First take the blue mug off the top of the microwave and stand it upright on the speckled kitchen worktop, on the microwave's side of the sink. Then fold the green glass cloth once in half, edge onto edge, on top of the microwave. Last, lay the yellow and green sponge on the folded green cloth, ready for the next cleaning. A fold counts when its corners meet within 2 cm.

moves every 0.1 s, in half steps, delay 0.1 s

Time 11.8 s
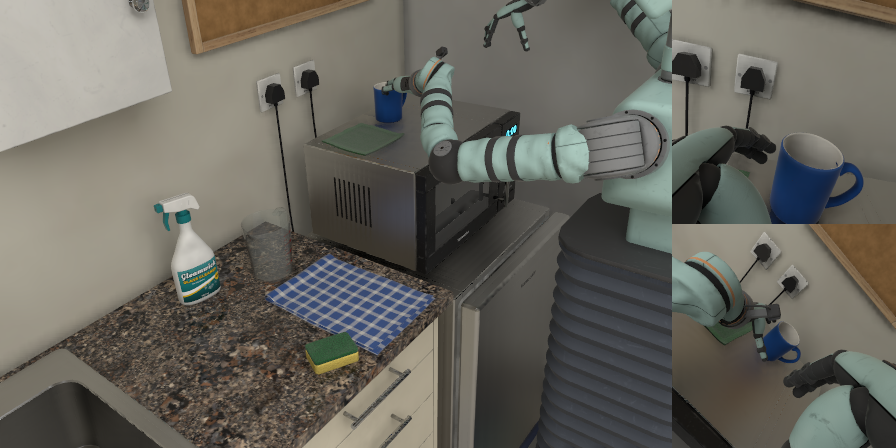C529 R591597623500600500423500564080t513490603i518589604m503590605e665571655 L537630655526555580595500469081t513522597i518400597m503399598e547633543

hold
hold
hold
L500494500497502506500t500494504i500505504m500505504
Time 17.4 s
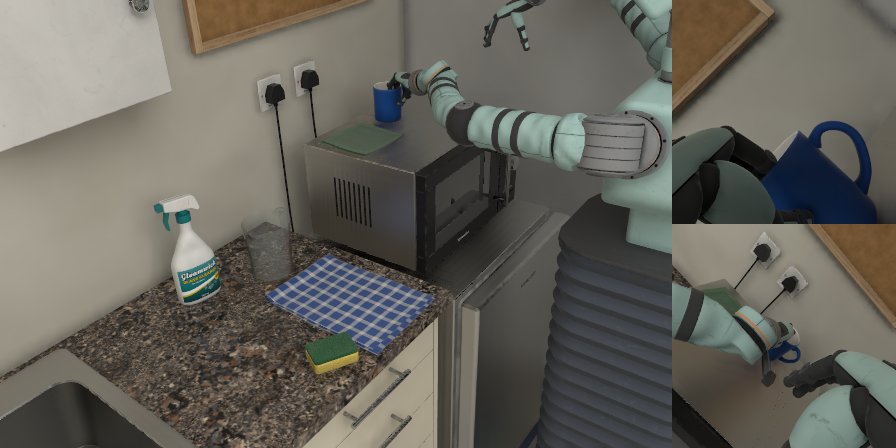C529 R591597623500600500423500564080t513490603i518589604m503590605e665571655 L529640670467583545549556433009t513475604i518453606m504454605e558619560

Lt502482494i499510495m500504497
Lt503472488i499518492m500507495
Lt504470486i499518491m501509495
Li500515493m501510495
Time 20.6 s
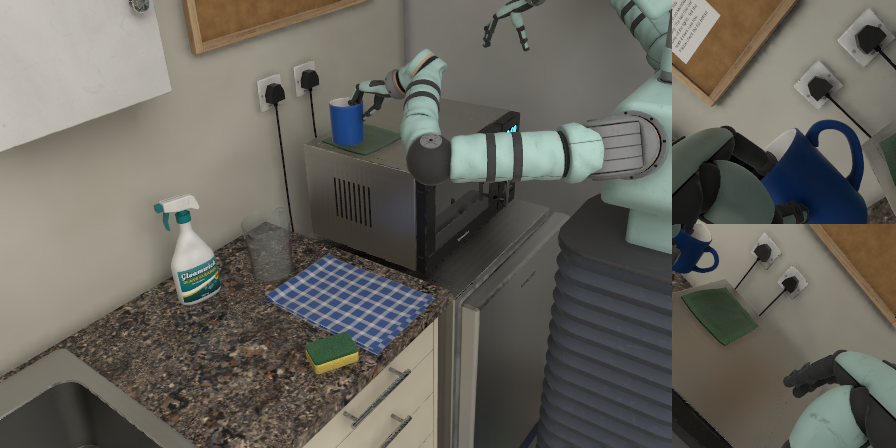C529 R591597623500600500423500564080t513490603i518589604m503590605e665571655 L502625598462590519582543463000t513469603i518457604m503457604e533616510

L449514407496476493500e500494438
L448520410495476496500e503500446
L447522415496480497500e505500447
L446532418497484499500e508506443
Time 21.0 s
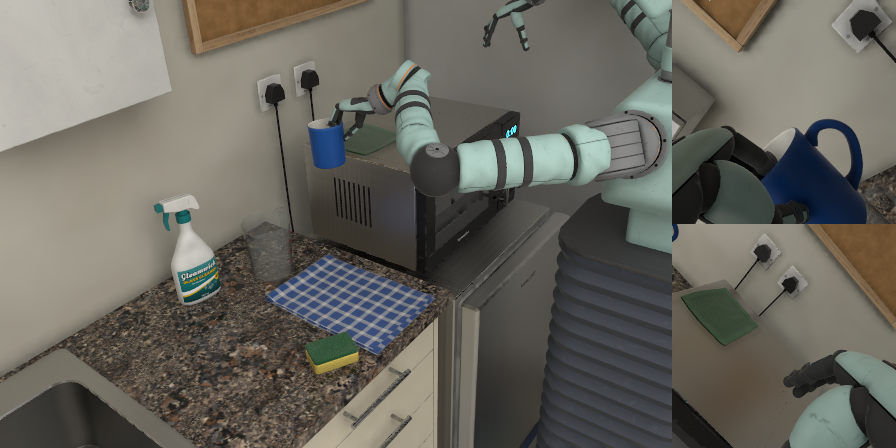C529 R591597623500600500423500564080t513490603i518589604m503590605e665570655 L490630577464593510589538476000t513469603i518457604m503457604e533614496

L444534421500486500500
L444542426500488500500
L442546431500490500500
L442552436498490501500
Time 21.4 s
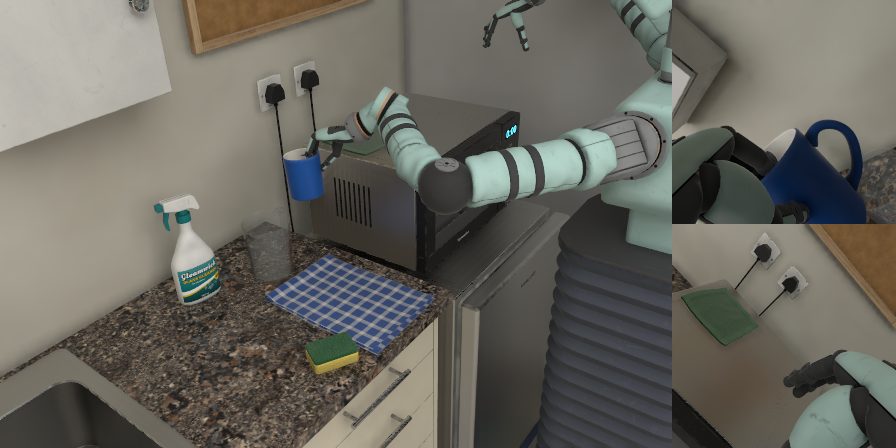C529 R591597623500600500423500564080t513490603i518589604m503590605e665571655 L477640560464593506592537485000t513469603i518457604m503457604e535616484

L442554440499490503500
L440558444499492503500
L441560446501492502500
L442560447501490502500
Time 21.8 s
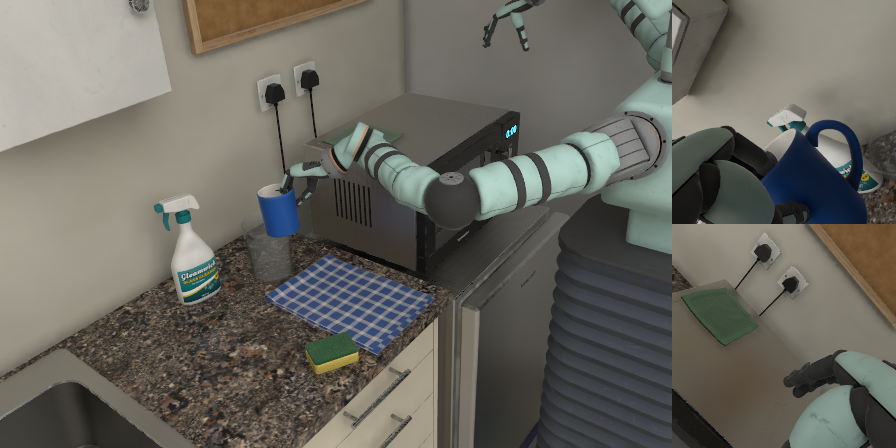C529 R590597623500600500423500564080t513490603i518589604m503590605e665571655 L462653547463593503593537491000t513469603i518457604m503457604e537620478

L445564450499490503500e500524509
L449568453499490503500e498526517
L458566461501492502500
L470564471500494500500
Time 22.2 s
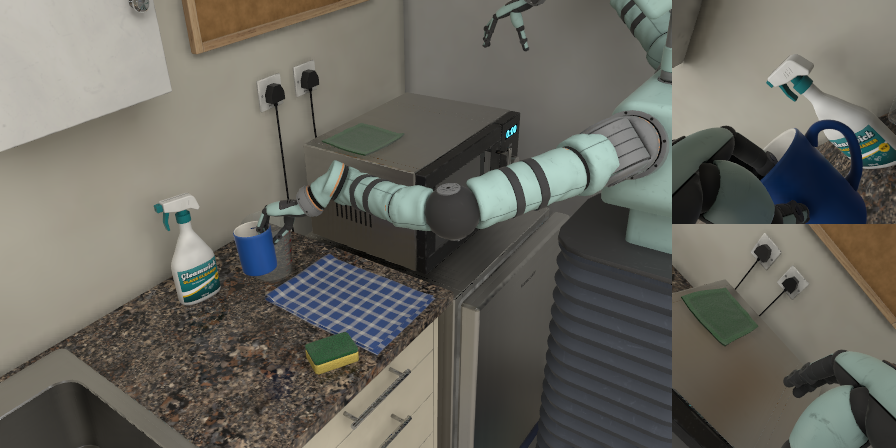C529 R590597623500600500423500564080t513490603i518589604m503590605e665571655 L450669535463593500593537498000t513469603i518457604m503457604e538626479

L479562477
L484560484
L489560488
L493560490
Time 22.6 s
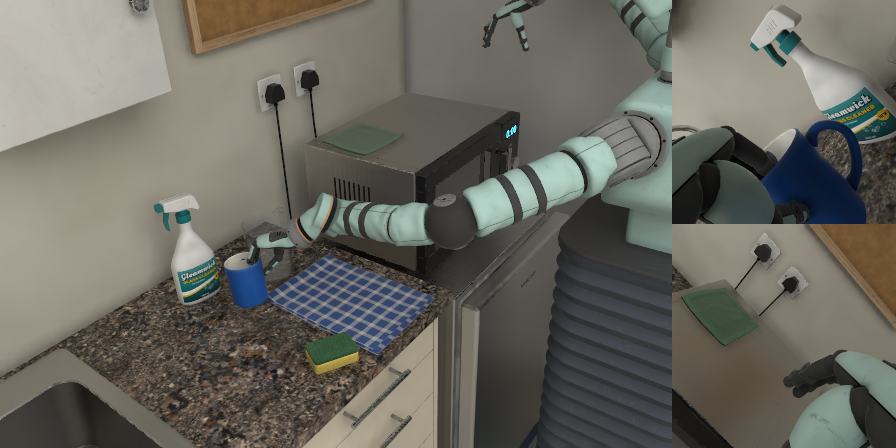C529 R590597623500600500423500564080t513490603i518589604m503590605e665571655 L444684530464593500593536500000t513469603i518457604m503457604e538633483

L497552495
L501538497
L502518499
hold
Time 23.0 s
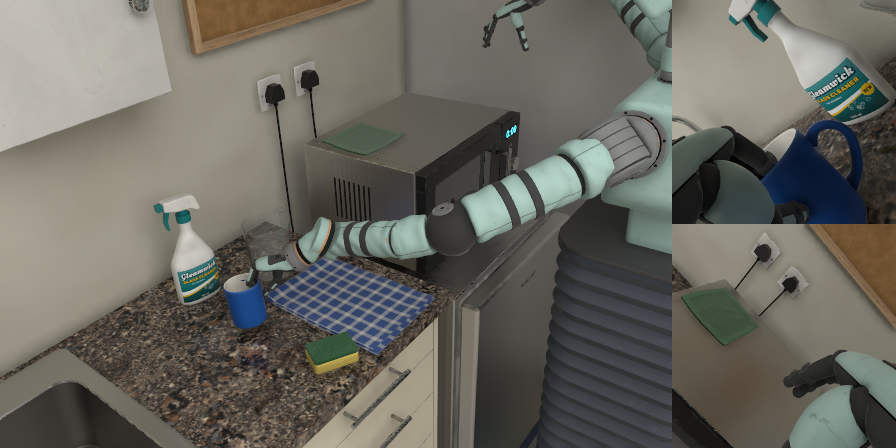C529 R590597623500600500423500564080t513490603i518589604m503590605e665571655 L442696529464593500593536500000t513469603i518457604m503457604e539639488

L505492502
hold
hold
L503498501
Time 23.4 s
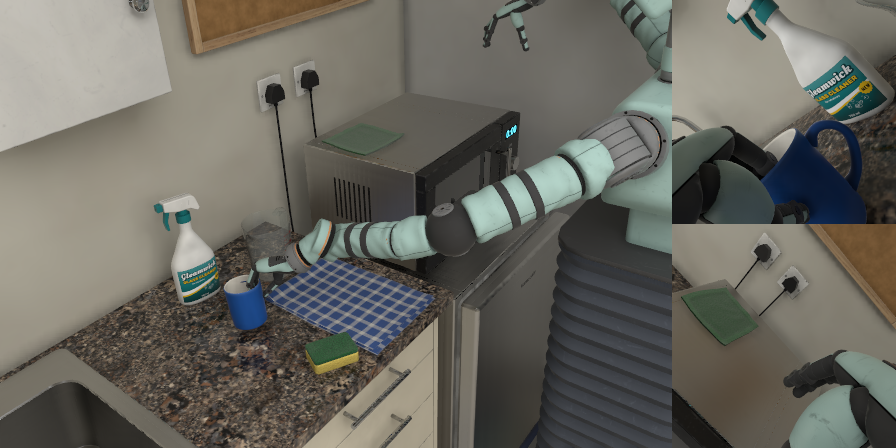C529 R591597623500600500423500564080t513490603i518589604m503590605e665571655 L443696529464593500593536500000t513469603i518457604m503457604e539640488

L503504501
L504504500
L505504502501500502500
L505504502
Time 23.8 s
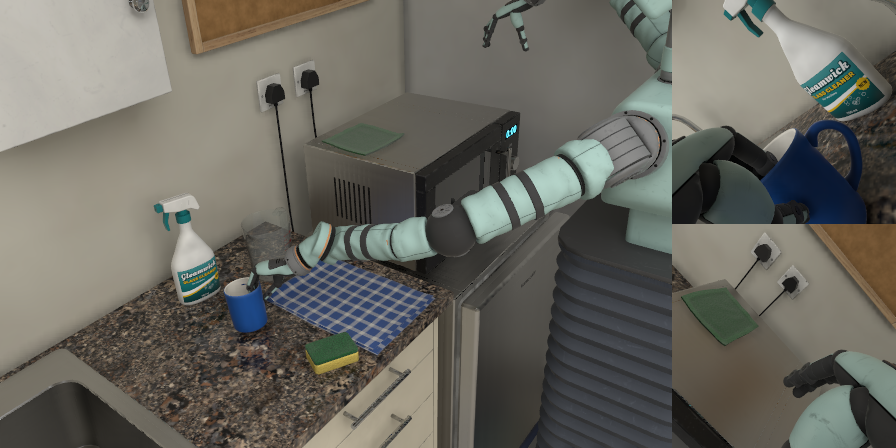C529 R590597623500600500423500564080t513490603i518589604m503590605e665571655 L442698529463593500593537500000t513469603i518457604m503457604e539641489

L504504500
L504504500
L504506500
L503490501
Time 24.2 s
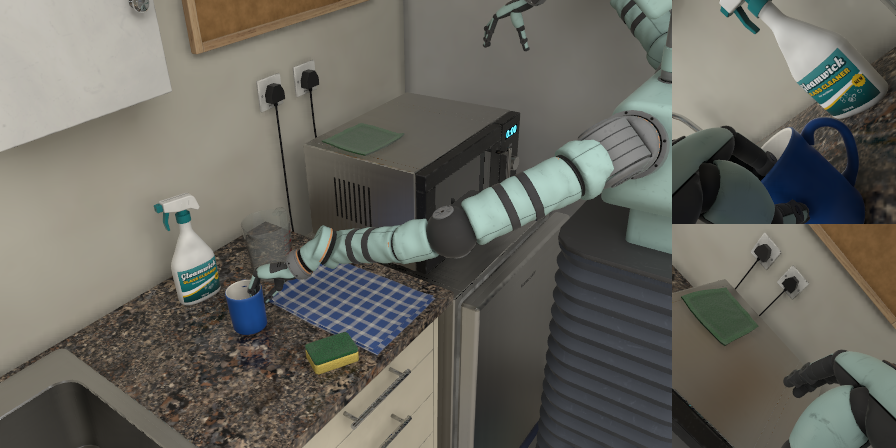C529 R591597623500600500423500564080t513490603i518589604m503590605e665571655 L443700529463593500593537500000t513469603i518457604m503457604e539642490

hold
hold
hold
hold
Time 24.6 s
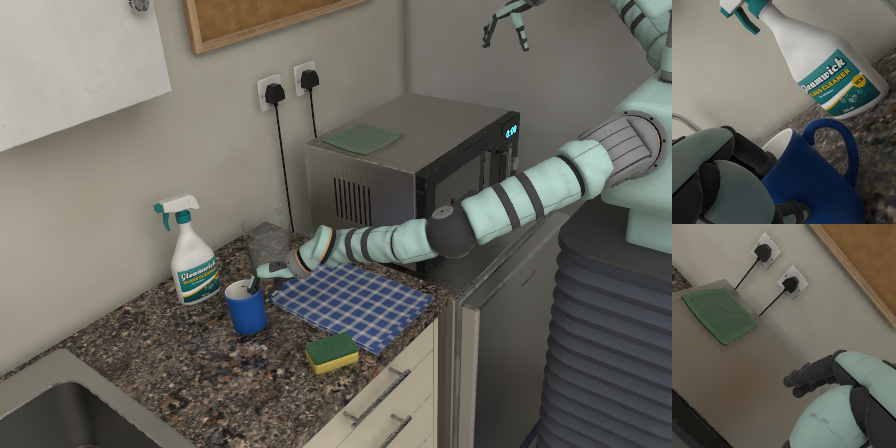C529 R590597623500600500423500564080t513490603i518589604m503590605e665571655 L442699529463593500593537500000t513469603i518457604m503457604e539642490

hold
L504494500t502486495i499508497m501505498
Lt500499500i500501500m500501500
Lt500501500i500499500m500499500
Lt500501500i500498500m499498500
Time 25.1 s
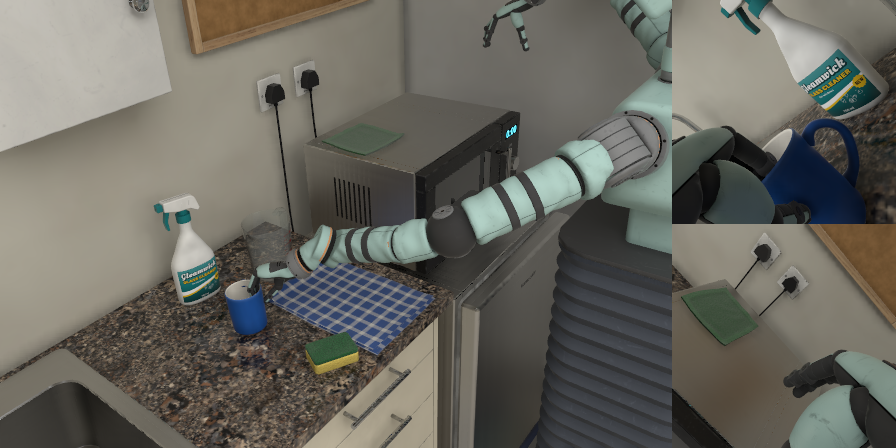C529 R591597623500600500423500564080t513490603i518589604m503590605e665571655 L442699529463593500593537500002t513471604i518456605m504456605e539642490

Lt500501499i500498499m500497499
Lt500501499i500497499m500497499
Lt500508499i500490500m500489500
Lt500508500i500489501m500489501
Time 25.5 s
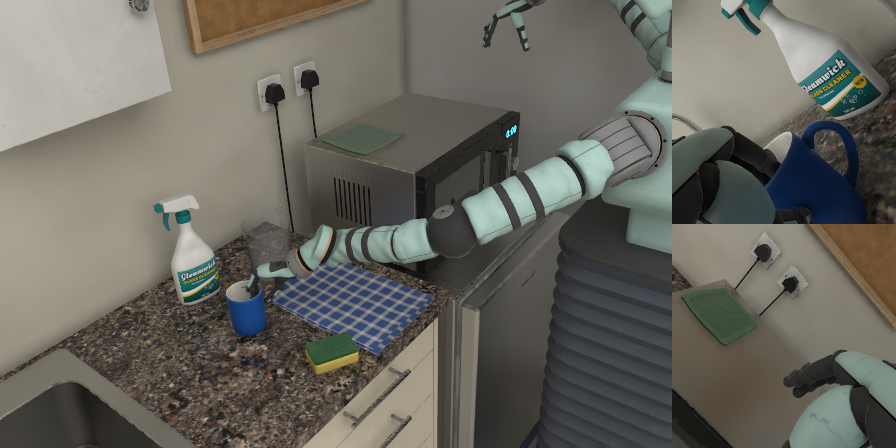C529 R591597623500600500423500564080t513490603i518589604m503590605e665571655 L442699529463593500593537500007t513473603i518454604m503453604e539642490

Lt500506501
Lt500502501i500495501
L503484501t500504501i500494501m500494501
L503462501t500505500i500493500m500493500
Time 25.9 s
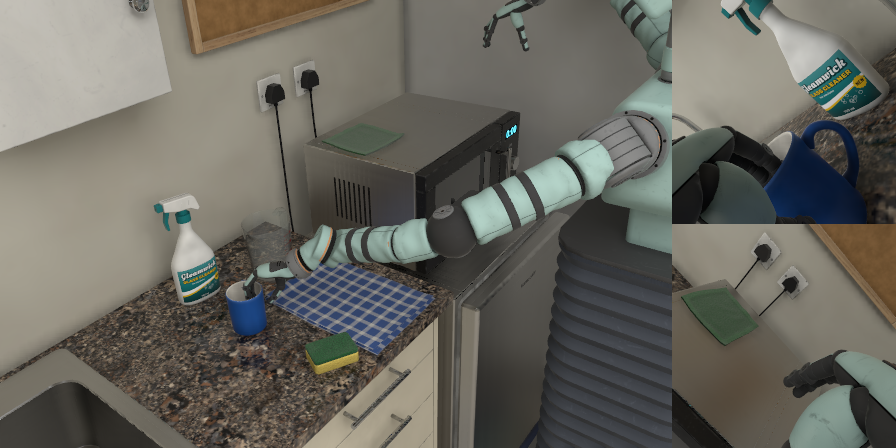C529 R591597623500600500423500564080t513490603i518589604m503590605e665571655 L442699529463593500593537500024t513480604i518443605m503443605e539642490

L503444501t500505500i500494500
L504432503
L513426511499502498500
L531426524498508496500
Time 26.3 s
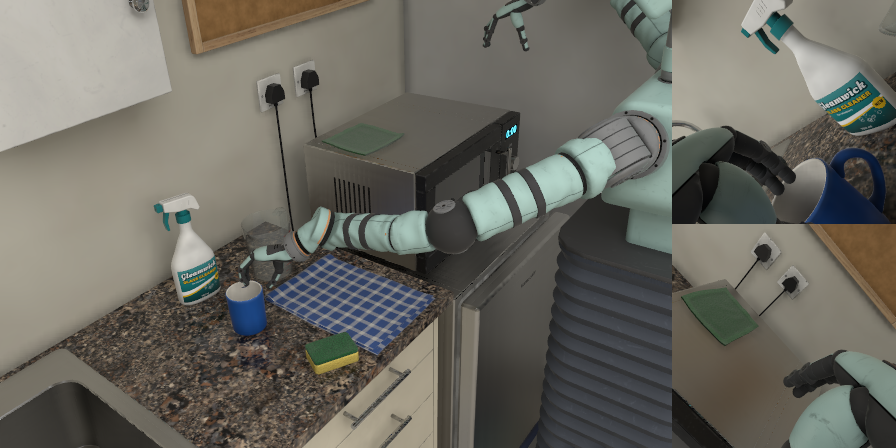C529 R591597623500600500423500564080t513490603i518589604m503590605e665571655 L442687529463593500593537500035t513484604i518437605m503437605e538637486

L546428539499514494500
L557426546499516494500e497456474
L563426552499516494500
L564426554498516492500
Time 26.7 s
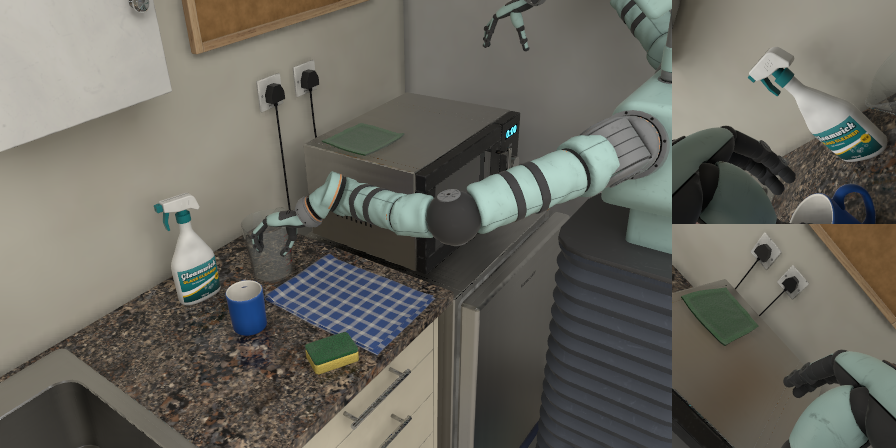C529 R591597623500600500423500564080t513490603i518589604m503590605e665571655 L453671538466594502594534490036t513485604i518436605m503436605e538629479

L564426554500518491500
L564426554500518491500
L564426554498516492500
L565426556498516492500
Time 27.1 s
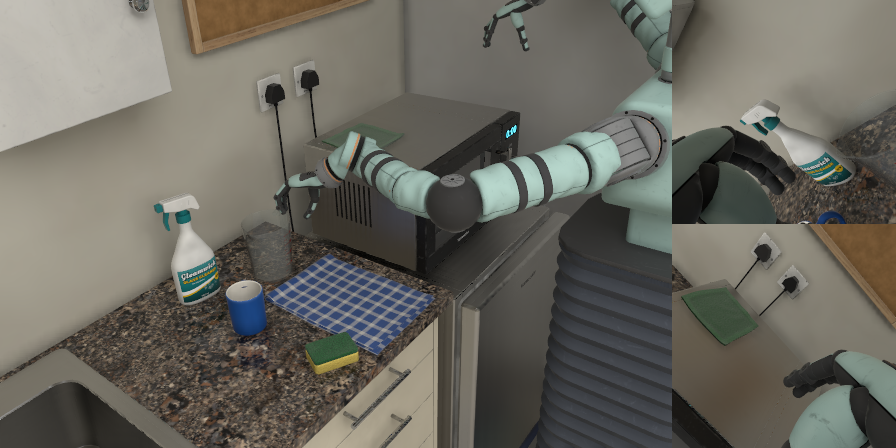C529 R591597623500600500423500564080t513490603i518589604m503590605e665571655 L466656550472596505593528478036t513485604i518436605m503436605e538621477

L564430559498518492500
L564436563498518492500
L563442570500518491500
L564448575500520491500e487478548
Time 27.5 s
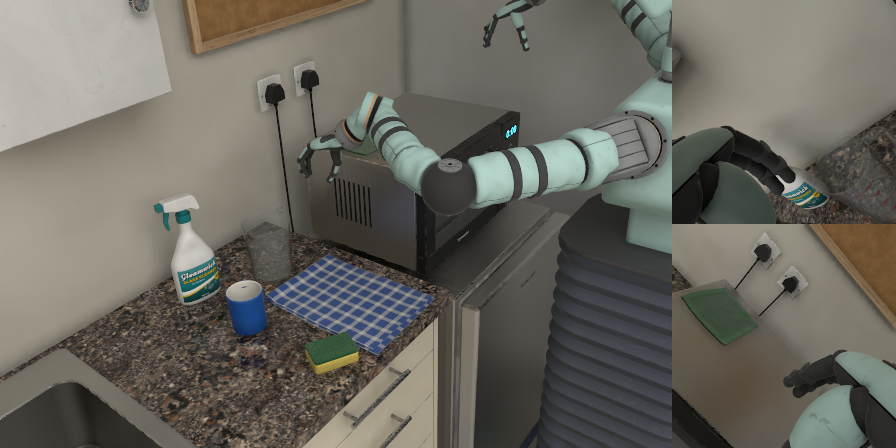C529 R591597623500600500423500564080t513490603i518589604m503590605e665571655 L480642563479597507591522465036t513485604i518436605m503436605e536616481

L564458579498520492500
L563466582499518494500
L560474586499516494500
L558484589498516496500
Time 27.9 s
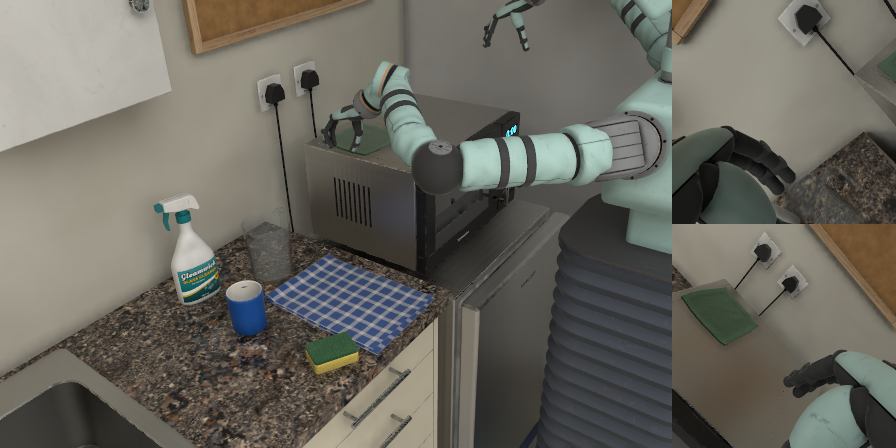C529 R591597623500600500423500564080t513490603i518589604m503590605e665571655 L493634581485599508586517452036t513485604i518436605m503436605e533612493

L555492593498518496500
L553498594498516496500
L551506593499516498500
L549510594499516498500
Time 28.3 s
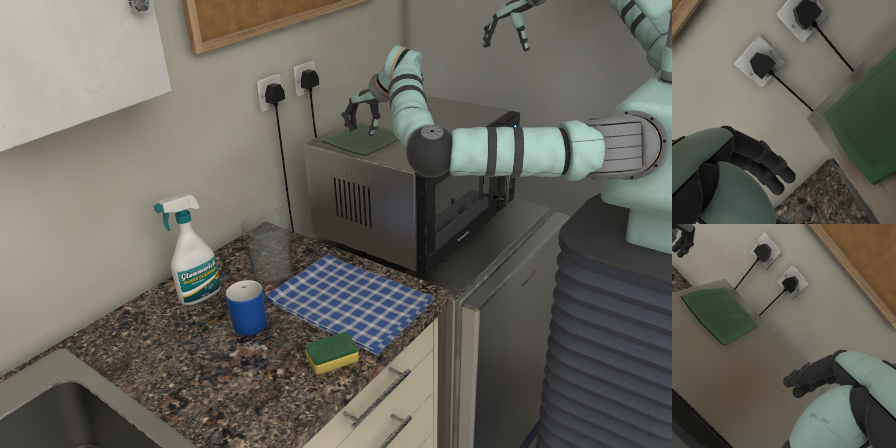C529 R591597623500600500423500564080t513490603i518589604m503590605e665571655 L505633602489599507580513442036t513485604i518436605m503436605e533612511

L547512591499514498500
L543512583499514498500
L537510568499512498500
L527506549502508499500
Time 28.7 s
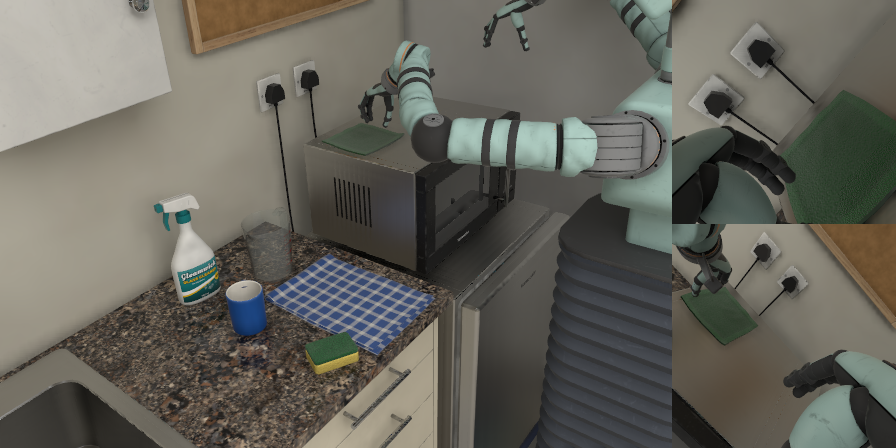C529 R591597623500600500423500564080t513490603i518589604m503590605e665571655 L515637622492599507573511433036t513485604i518436605m503436605e537613529

L515504528502506499500
L507500510
hold
hold
